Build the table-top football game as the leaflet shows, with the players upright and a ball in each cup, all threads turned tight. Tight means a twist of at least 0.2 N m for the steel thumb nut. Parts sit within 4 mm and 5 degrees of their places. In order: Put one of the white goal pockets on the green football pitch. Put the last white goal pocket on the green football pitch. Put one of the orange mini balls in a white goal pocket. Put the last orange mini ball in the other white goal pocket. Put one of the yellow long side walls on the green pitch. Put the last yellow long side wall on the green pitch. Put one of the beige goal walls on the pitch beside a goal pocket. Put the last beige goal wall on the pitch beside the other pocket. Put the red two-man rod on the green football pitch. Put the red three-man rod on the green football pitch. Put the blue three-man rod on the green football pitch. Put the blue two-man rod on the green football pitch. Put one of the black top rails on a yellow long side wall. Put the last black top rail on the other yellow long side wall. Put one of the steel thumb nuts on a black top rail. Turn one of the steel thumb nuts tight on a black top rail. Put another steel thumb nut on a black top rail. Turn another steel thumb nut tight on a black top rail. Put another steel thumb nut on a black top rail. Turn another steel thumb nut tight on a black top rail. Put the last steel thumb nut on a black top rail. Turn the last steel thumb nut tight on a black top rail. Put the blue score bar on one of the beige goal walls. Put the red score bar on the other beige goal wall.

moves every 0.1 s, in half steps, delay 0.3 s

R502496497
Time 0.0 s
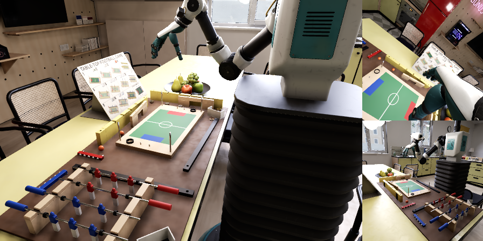C527 R483547495500600500405500531096t515488623i521606624m504606625r487607622l472604602e553559505

hold
B499501502
B497502505
B496503508
B494504510
B493504512
B493505514
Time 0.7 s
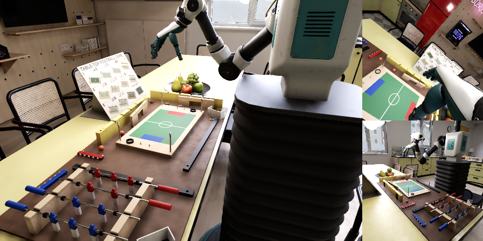C527 R483547494500600500405500531096t515488623i521606624m504606625r487607622l472604602e553559504

R501498498 B492506515
B492506516
B491506516
B491506517
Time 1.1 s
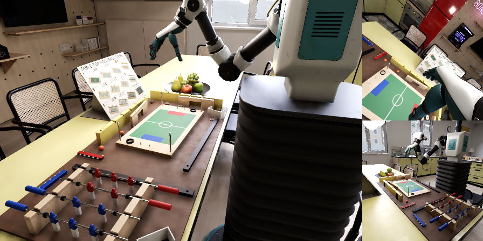C527 R482547488500600500404500527096t515488623i521606624m504606625r487607622l472604602e552559501

B491506516
B492505515
B493505514
B494504512
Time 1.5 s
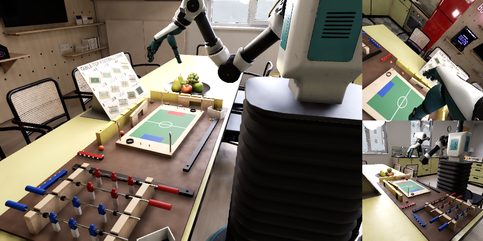C527 R481547479500600500403500522096t515488623i521606624m504606625r487607622l472604602e551559496

B494504511
B495503508
B497502506
B498501503
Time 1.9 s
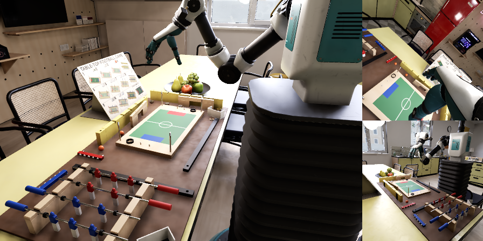C527 R481547473500600500402500519096t515488623i521606624m504606625r487607622l472604602e550559492

hold
hold
B500501501
B500501502
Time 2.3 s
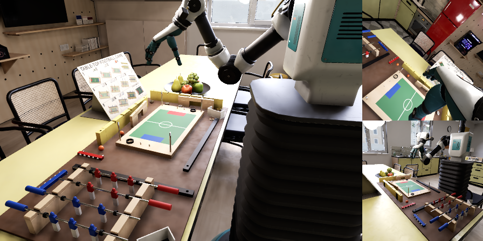C527 R481547470500600500401500517096t515488623i521606624m504606625r487607622l472604602e550559490

B499501503
B498501503
B498501503
B498501504
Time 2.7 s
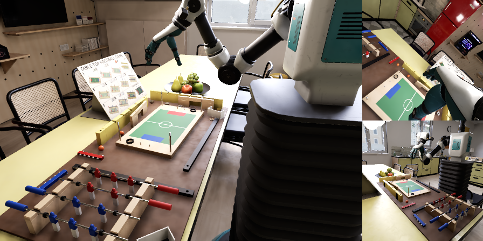C527 R481547469500600500401500517096t515488623i521606624m504606625r487607622l472604602e549559489

B498502504
B497502505
B497502505
B497502506
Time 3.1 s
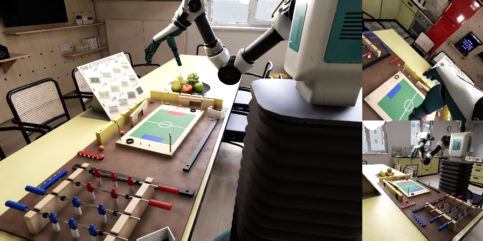C527 R481547468500600500401500516096t515488623i521606624m504606625r487607622l472604602e549559488

B497503506
B496503507
B496502507
B496502508
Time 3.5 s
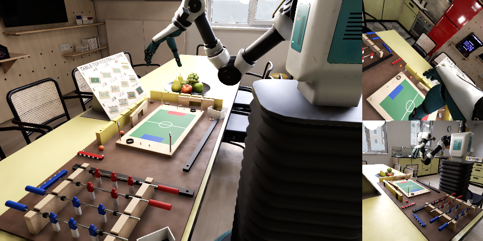C527 R481547465500600500401500514096t515488623i521606624m504606625r487607622l472604602e549559487

B496503508
B496503508
B496503508
B495503508
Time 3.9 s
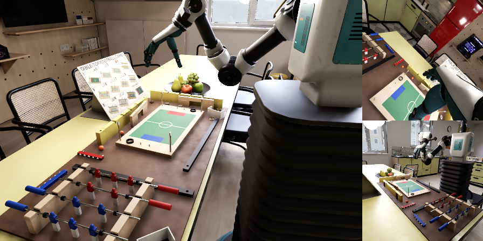C527 R481547461500600500401500512096t515488623i521606624m504606625r487607622l472604602e549559485

hold
hold
hold
hold
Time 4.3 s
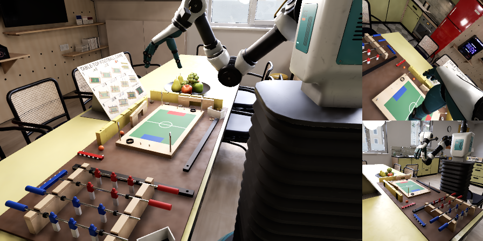C527 R481547459500600500401500511096t515488623i521606624m504606625r487607622l472604602e548559483

hold
hold
hold
hold
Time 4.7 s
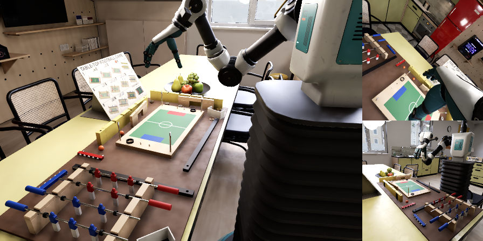C527 R482547459500600500401500511096t515488623i521606624m504606625r487607622l472604602e548559483

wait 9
R504500497498502499500
R505504498497506498500
R508508502493508496500
R510512503491510495500
R513516505490512494500
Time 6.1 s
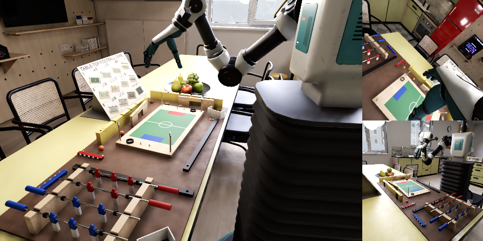C527 R482548459501600499401501512096t515488623i521606624m504606625r487607622l472604602e548559483

R515518506488516493500
R517520507484520491500
R518524508483522490500
R522528510482526488500
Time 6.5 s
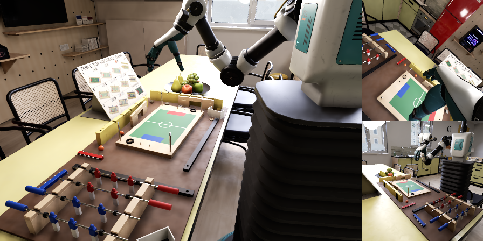C527 R483550460503600493402504518096t515488623i521606624m504606625r487607622l472604602e551560485

R525528512482528488500
R527528513480532487500
R529530514479534484500
R532532516478538481500
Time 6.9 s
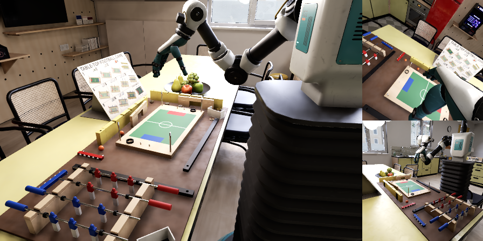C527 R487556462508598481406514532096t515488623i521606624m504606625r487607622l472604602e556560490

R534532517478540481500
R537530520479544479500
R538528521479548479500
R540528522480552478500
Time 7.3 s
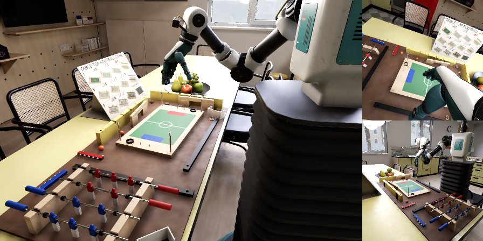C527 R493562464512593464419530550096t515488623i521606624m504606625r487607622l472604602e564559496

R541528525481554476500
R543524526482554474500
R544522529485556473500
R544520529486560472500
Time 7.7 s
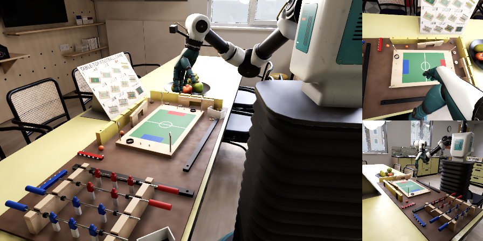C527 R502569469509583445449551569096t515488623i521606624m504606625r487607622l472604602e573556504

R545518530488562473500
R544516531490562472500
R546512532494564469500
R546510532497564469500
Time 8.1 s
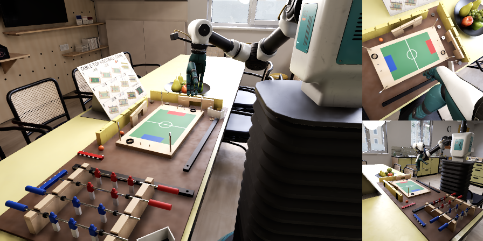C527 R510574475499575434490565575096t515488623i521606624m504606625r487607622l472604602e582550511

R546506532499566470500
R545504534501566469500
R543500533504564468500
R543498530506562469500
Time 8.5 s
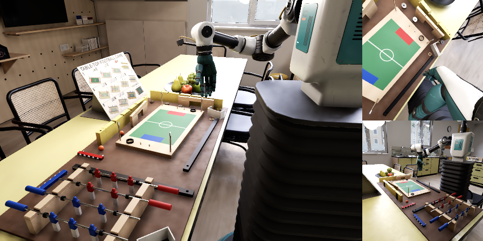C527 R519577482485574435536565566096t515488623i521606624m504606625r487607622l472604602e589542517

R542496528509562468500
R540494527510560469500
R538492526510558469500
R537490525512554470500
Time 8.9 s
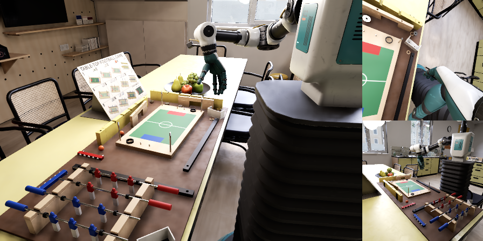C527 R527578489474581447574552542096t515488623i521606624m504606625r487607622l472604602e595532523

R534488521514552471500
R531486517516548472500
R528484516515546474500
R524484514514544476500
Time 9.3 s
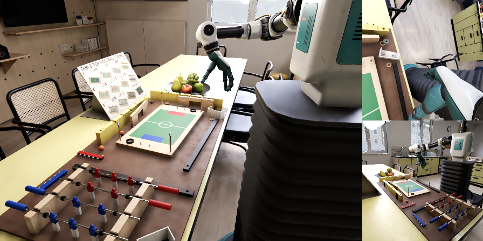C527 R534577495474589462593534515096t515488623i521606624m504606625r487607622l472604602e597522526

R521484512514540478500
R519486511514534478500
R518486508513532480500e496476503
R513486505511528483500e494472503
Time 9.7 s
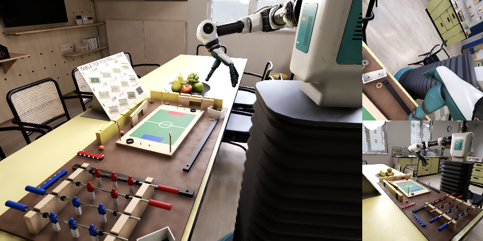C527 R541575500483597481597514481096t515488623i521606624m504606625r487607622l472604602e597513528

R511486504511524483500e496470503
R510488503510522487500e492484502
R508488502509518489500e497486501
R504490500507514492500
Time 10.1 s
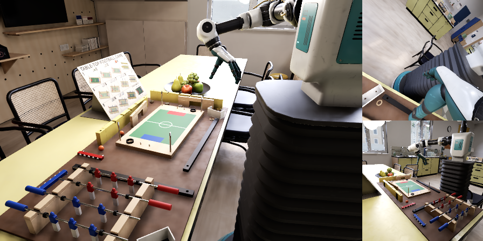C527 R545572502493599493592504462096t515488623i521606624m504606625r487607622l472604602e596507528

R504494497504510493500
Re498498499
R499496497501502498500
hold
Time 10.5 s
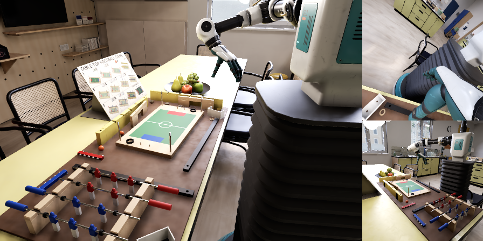C527 R547571503500600498587500451096t515488623i521606624m504606625r487607622l472604602e595503529

hold
hold
R499498497
hold
B505504492
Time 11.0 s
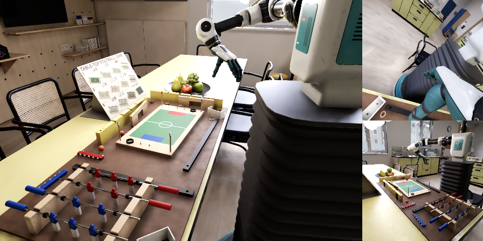C527 R548571503501600499586499449096t515488623i521606624m504606625r487607622l472604602e595503529

B515511475
B527519457
B535525444
B536526443
B531523449
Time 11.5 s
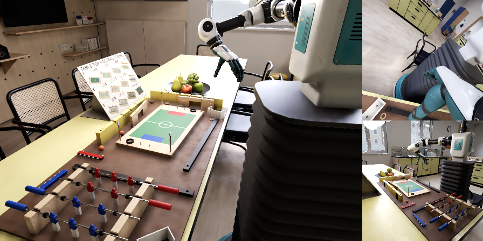C527 R550571504500600499584499445096t515488623i521606624m504606625r487607622l472604602e596503527

B522516464
B510509482
B501508495
B497519496
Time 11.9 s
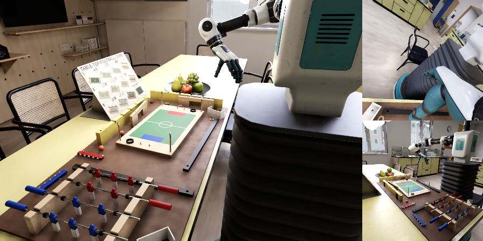C527 R548570499501600499574499433096t515488623i521606624m504606625r487607622l472604602e600503517

B497534492
B497547488
B497555486
B496560485
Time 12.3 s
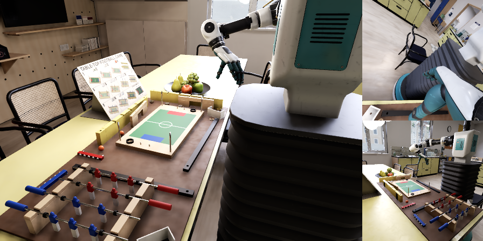C527 R550572498500600498572498431096t515488623i521606624m504606625r487607622l472604602e601504511

B496559485
B497552486
B498542488
B498531492
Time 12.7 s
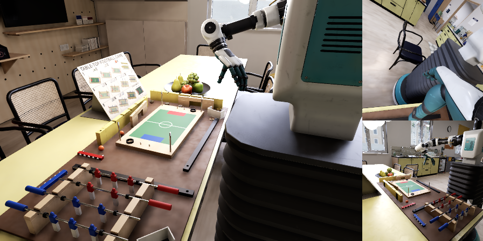C527 R548570475501600499570499429096t515488623i521606624m504606625r487607622l472604602e600502489

B498517496
B497509497
B494513492
B489525485
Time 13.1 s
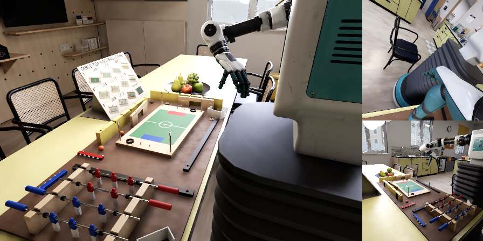C527 R546570459501600499568499426096t515488623i521606624m504606625r487607622l472604602e599503470

B485536479
B483541477
B484539478
B488530484
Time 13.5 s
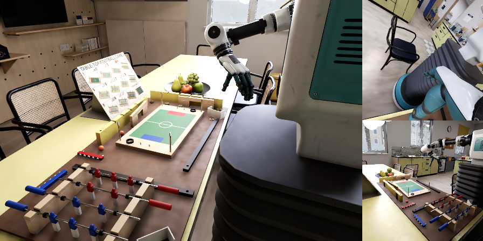C527 R549572453501600498565498424096t515488623i521606624m504606625r487607622l472604602e601503462

B493516491
hold
hold
hold
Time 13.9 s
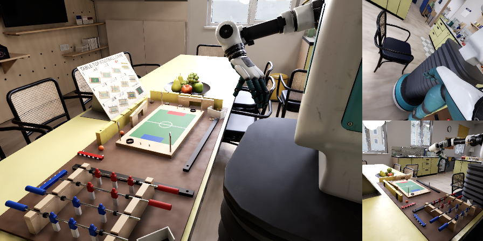C527 R555570433500600500561500421096t515488623i521606624m504606625r487607622l472604602e608503443

hold
hold
hold
hold
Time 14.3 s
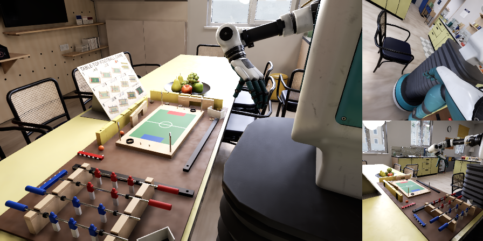C527 R555571437500600498561498421096t515488623i521606624m504606625r487607622l472604602e608503441

hold
hold
hold
hold
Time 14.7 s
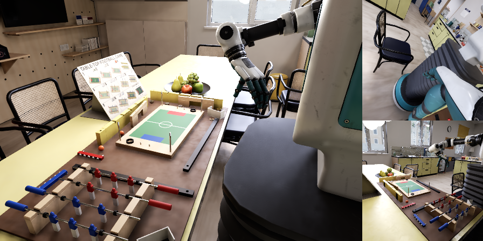C527 R555570435501600499561499421096t515488623i521606624m504606625r487607622l472604602e608503441

R493498496501502503500
R485498498502504505500e503506499
R476502503500508512500e501504498
R463502505499512518500e503508499
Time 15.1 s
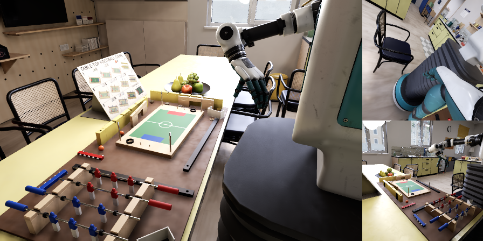C527 R555571435500600499561499421096t515488623i521606624m504606625r487607622l472604602e608503441

R449502506498518524500e505520496
R437502511500522530500e505526496
R424498517498528536500e505530496
R413492525500532541500e503532495
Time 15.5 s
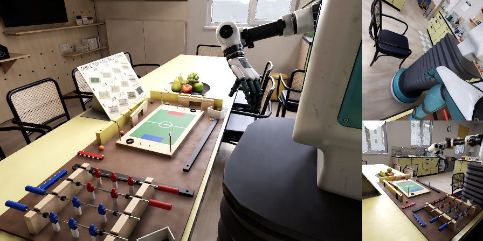C527 R549571436491600499555504417096t515488623i521606624m504606625r487607622l472604602e609504441

R403486531500536546500e503536495
R395476540498540549500e502540492
R390466551496546553500e499546490
R389454564496550557500e496546495
